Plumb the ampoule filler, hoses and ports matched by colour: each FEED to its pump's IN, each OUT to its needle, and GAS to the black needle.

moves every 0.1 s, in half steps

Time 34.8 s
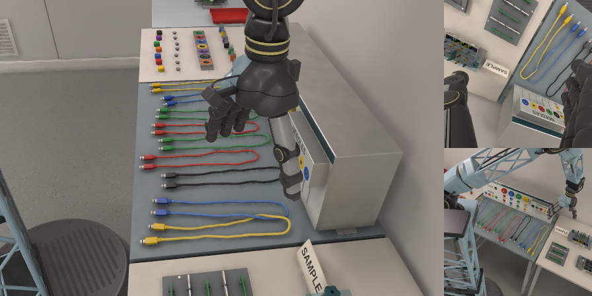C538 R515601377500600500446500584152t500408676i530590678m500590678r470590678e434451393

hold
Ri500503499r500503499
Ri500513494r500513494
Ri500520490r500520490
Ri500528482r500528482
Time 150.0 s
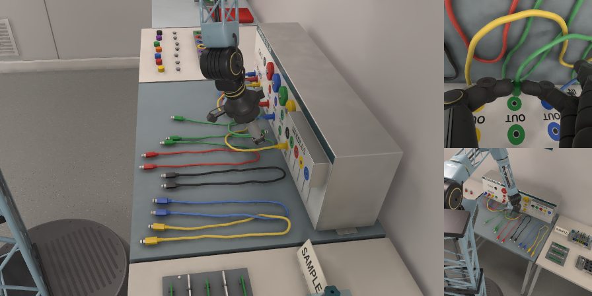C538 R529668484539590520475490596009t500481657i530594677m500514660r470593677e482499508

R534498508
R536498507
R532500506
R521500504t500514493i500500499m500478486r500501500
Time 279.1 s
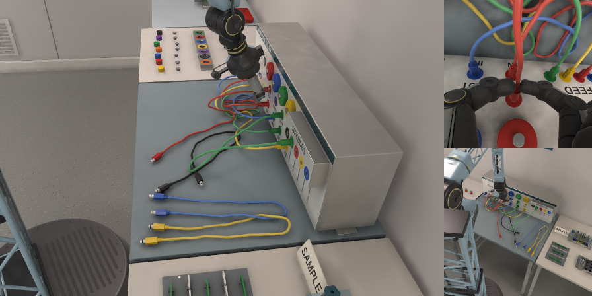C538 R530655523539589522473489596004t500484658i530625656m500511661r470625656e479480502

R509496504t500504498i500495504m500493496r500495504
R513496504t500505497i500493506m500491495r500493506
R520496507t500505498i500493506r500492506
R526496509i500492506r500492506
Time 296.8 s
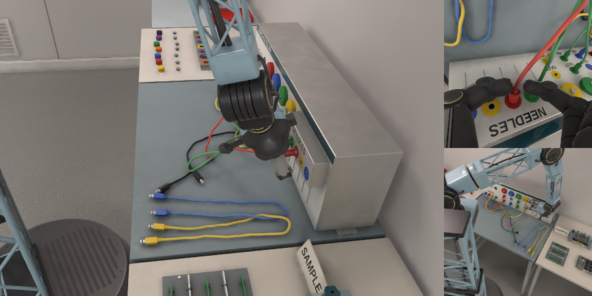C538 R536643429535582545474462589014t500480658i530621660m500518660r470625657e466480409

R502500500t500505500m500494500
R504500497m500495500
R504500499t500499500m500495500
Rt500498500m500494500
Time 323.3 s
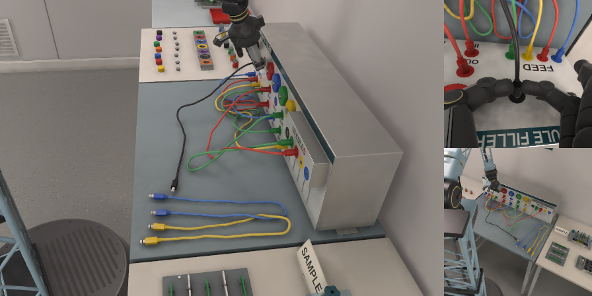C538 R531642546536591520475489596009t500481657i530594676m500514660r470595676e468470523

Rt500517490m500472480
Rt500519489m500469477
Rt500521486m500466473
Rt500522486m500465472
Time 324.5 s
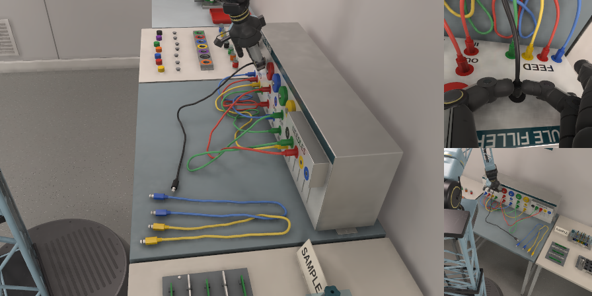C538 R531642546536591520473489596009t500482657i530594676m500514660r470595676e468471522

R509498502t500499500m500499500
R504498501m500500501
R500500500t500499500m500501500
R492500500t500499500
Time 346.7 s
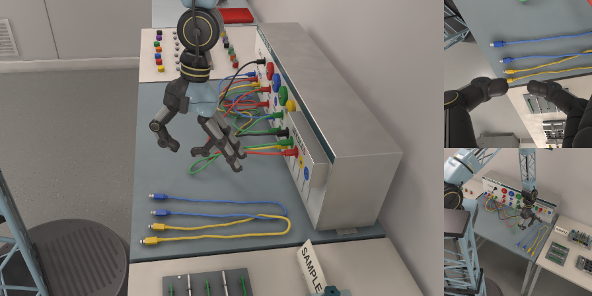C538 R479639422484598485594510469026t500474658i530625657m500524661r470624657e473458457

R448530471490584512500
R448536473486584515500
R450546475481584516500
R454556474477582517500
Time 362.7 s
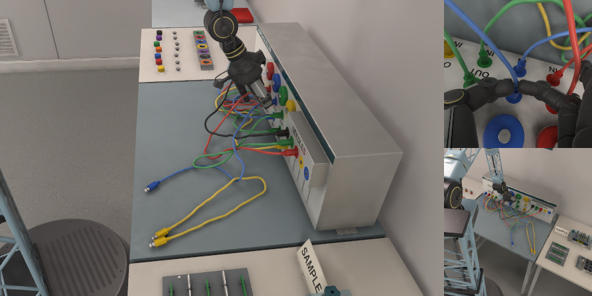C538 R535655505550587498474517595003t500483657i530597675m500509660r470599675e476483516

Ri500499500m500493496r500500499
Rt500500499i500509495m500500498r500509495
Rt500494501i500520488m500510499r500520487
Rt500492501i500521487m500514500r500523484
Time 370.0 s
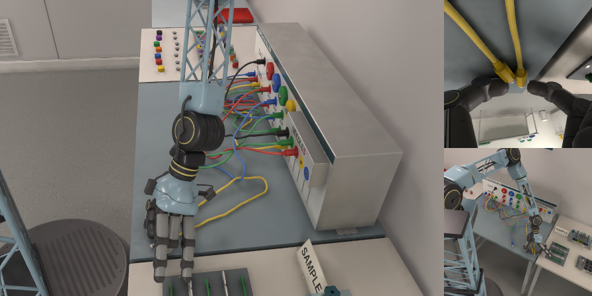C538 R465677391464588468540483410026t500475658i530622659m500524660r470625657e489522479

R541490515i500506495
R537470511
R518448499511452514500i500509492
R476436478505460515500i500504496
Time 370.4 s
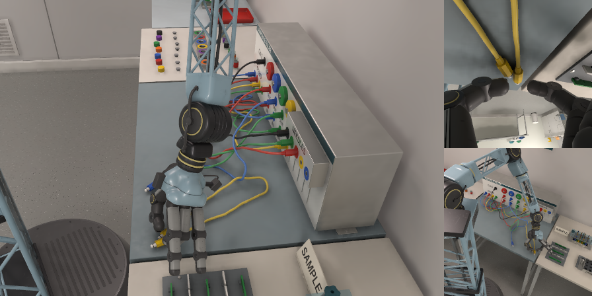C538 R469671392466588467552488415026t500475658i530627655m500524660r470625657e489515480

R451452464502474510500i500499501
R455474465501486506500i500497503
R476490480
hold
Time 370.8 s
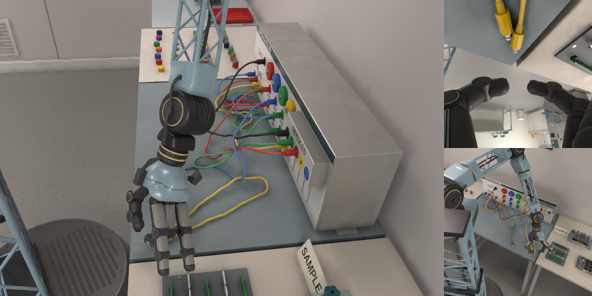C538 R460664385466587464561491421026t500475658i530626656m500524660r470625657e489508474

hold
R500500502498498500500
hold
R500500502
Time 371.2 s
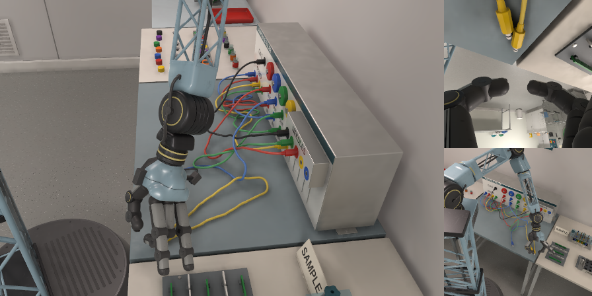C538 R460664385466586463562491422026t500475658i530625657m500524660r470625657e489508475

R500502500502500500500
R495512497507500495500
R493520493510498488500
R490522492511498484500
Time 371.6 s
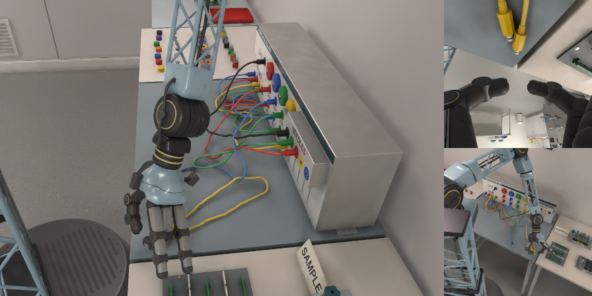C538 R459667385470589466562492422026t500475658i530625657m500524660r470625657e488505465

R491522494511498484500
R493520493512498486500
R493520493514498485500
R495522495514498485500
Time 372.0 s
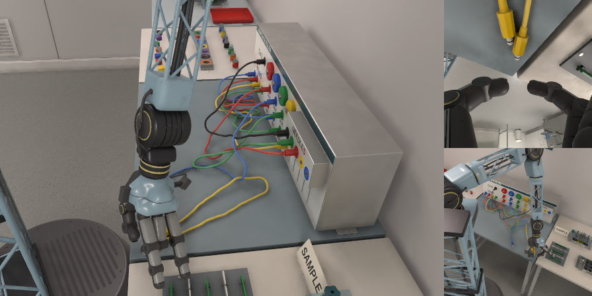C538 R458671384479594472563491423026t500475658i530625657m500524660r470625657e483497438

R495524497514498485500
R498522498513500483500
R500522500511500484500
R502520502512498486500
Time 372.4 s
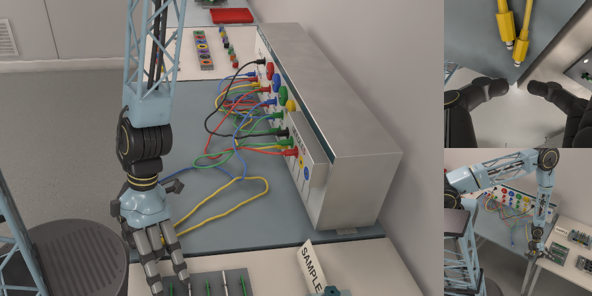C538 R458677383491598481563491423026t500475658i530625657m500524660r470625657e472495412

R514516512508498490500
R524508518
R536504528
R547504536i500499500
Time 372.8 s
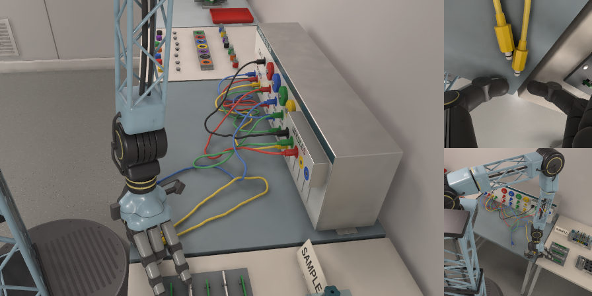C538 R461678385496599484559489420026t500475658i530625657m500524660r470625657e468495406

R554506537501490506500i500499500
R536506528498492511500
R519502517492496514500t500498501i500501499
R507502507488500514500t500498502
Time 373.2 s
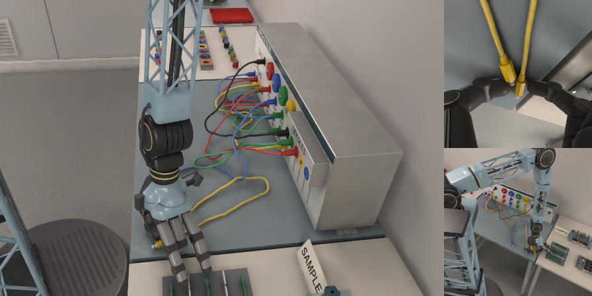C538 R469679392491598482563491423024t500476657i530624657m500524660r470625657e479497425

R507502505486500515500t500497502
R505502503487500517500
R505502503485502517500e535554642
R505504505483502517500
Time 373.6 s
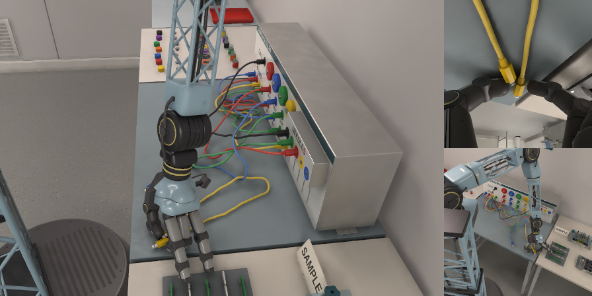C538 R470679392480595474563492423025t500476657i530624657m500524660r470625657e487505451

R507504505483502517500t500497503
R507504507483502519500i500498502
R507504503486502515500t500496503i500498502
Ri500498502
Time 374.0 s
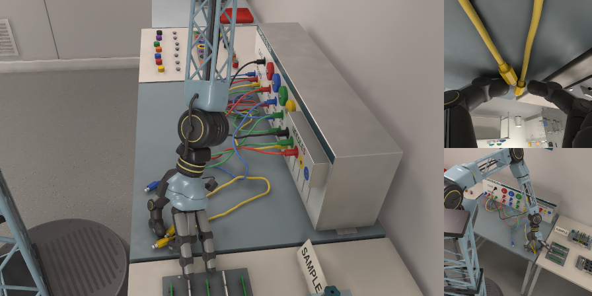C538 R471678393469588465563492422025t500475658i530625656m500524660r470625657e489518475

hold
R500506500i500499501
Rt500499502m500499500
R500506500496496503500t500504501i500500501m500495500
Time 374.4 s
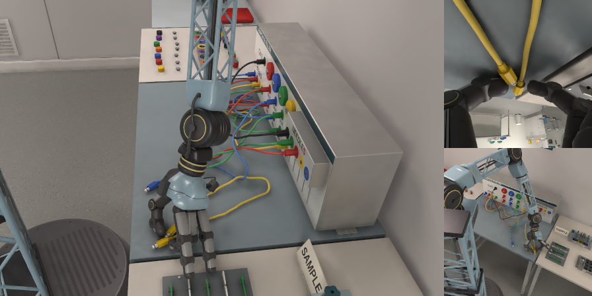C538 R471678393468588464563491423026t500474658i530625657m500524660r470625657e489518477

R502504498495492505500
R503504495495494505500t500504501i500499500m500495500
Rt500503500m500495500
Rt500498500m500495500
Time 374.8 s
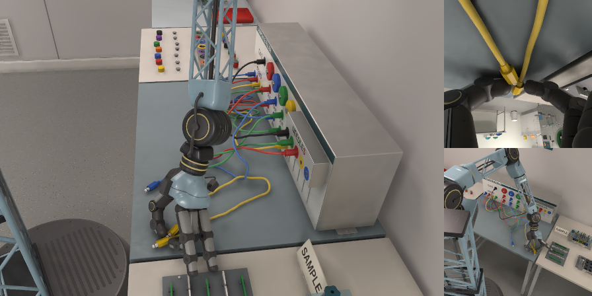C538 R471678393468586461566491425017t500478658i530623658m500518660r470625657e489521482

Rm500495500
R497504496t500500499i500502498m500497498
Rt500508497i500499500m500488493r500495504
Rt500516492i500497503m500477484r500493506
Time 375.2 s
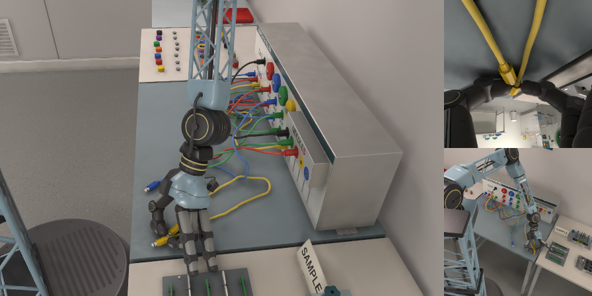C538 R472678392469586460566490426012t500478657i530622659m500513659r470624657e489521482

Rt500523486i500493506m500468475r500493506
R498504498i500491508m500469476r500492506
Rt500524485i500489508m500467476r500492506
Ri500490508r500492506
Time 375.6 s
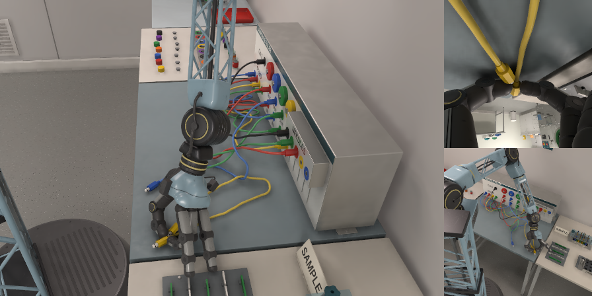C538 R472678392469586460566489426010t500480658i530619662m500513658r470614665e489521482

Rt500524484i500492506r500492505
R497502496i500492506m500466474r500492505
R497496496i500491507r500492505
R495486497t500524483r500492505
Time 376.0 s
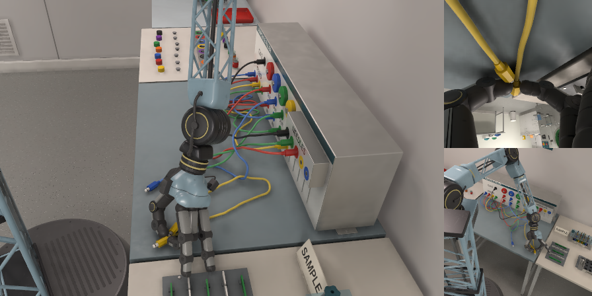C538 R472677392469586460566489426009t500480658i530614666m500513659r470605671e489520482

R495478497
R498480498m500467474
Rt500520486i500497502m500471479r500497501
Rt500517489i500494504m500475484r500495502
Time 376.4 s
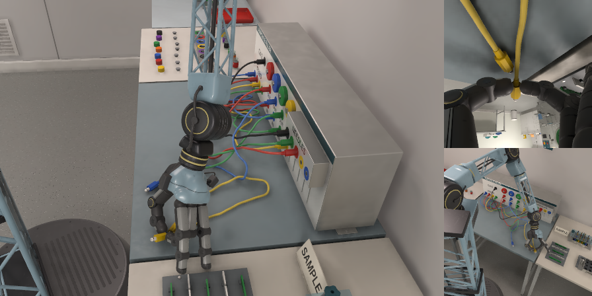C538 R471674392468586461566491425008t500481658i530608670m500513660r470599675e489518482

Rt500513491m500480488r500494503
Rt500511492i500498501m500484490r500495502
Rt500511493i500501499r500498501
hold
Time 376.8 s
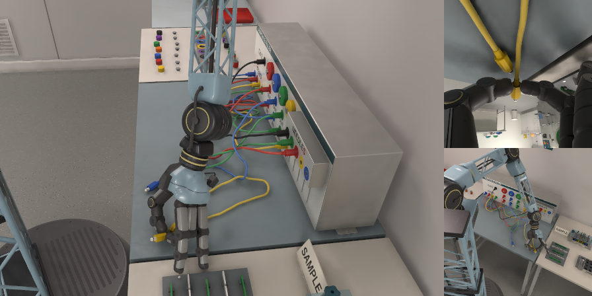C538 R471674392467586461566491425009t500481658i530602674m500513660r470593678e489518482

R500492500i500505497
R498472498
R495444495502496502500i500506496r500501499
R493416493506488501500
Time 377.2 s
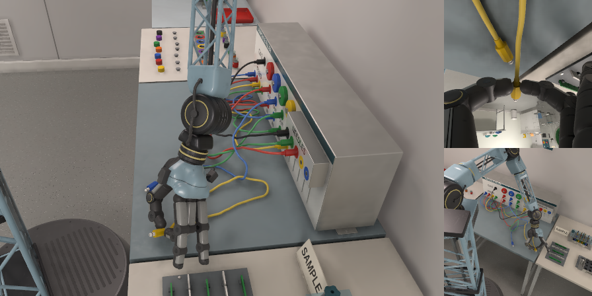C538 R471668392468586461567492426009t500481658i530605672m500513660r470593677e489511482

R490402492511476502500t500513492i500502498m500480488
R491410494515462503500t500516490m500477485
R491420494517454505500t500518488m500473481
R494424499517448505500t500521485m500469477
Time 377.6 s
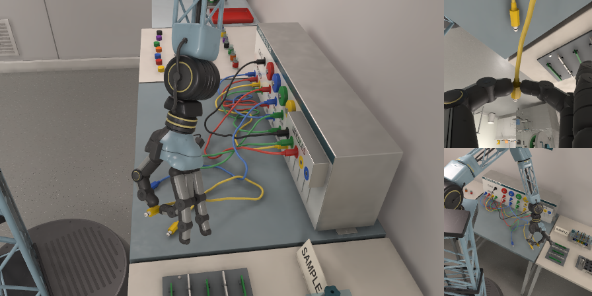C538 R469648390476590463584500446009t500481658i530602674m500513660r470594677e485484471

R500424512517438505500t500523483m500466473
R507426525517428503500
R519440545517422503500
R530458560513418504500
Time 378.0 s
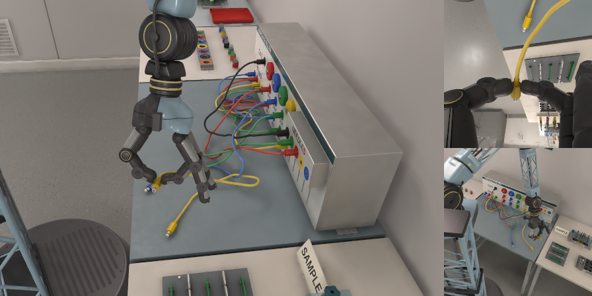C538 R471633396494594466600506497008t500481658i530601674m500513660r470594676e474460461

R535476569506414501500
R538490574504414499500
R538496572500414498500
R538496570493414497500e505506560
